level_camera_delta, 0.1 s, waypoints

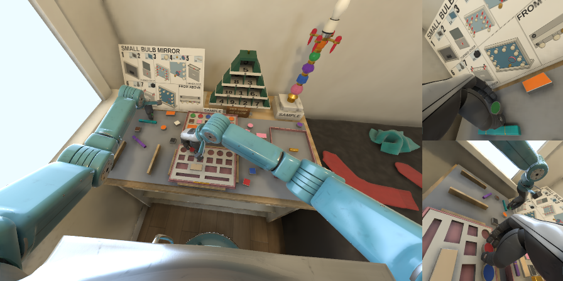R -82 524 339, -2 100 2, -80 -3 60, 20, tips 15 26 124, 21 62 125, 4 62 125. L -307 534 554, -1 100 2, 31 2 -95, 38, tips 15 -20 124, 21 -73 126, 4 -73 125. Base. Head 4 54. Camera 1330, 0 81 59, 100 0 0

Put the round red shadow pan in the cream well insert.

R501499501500500499501t500499500i500501500m500501500 L499499500500500500490t500495500i500507500m500504500 B500500500 E501499
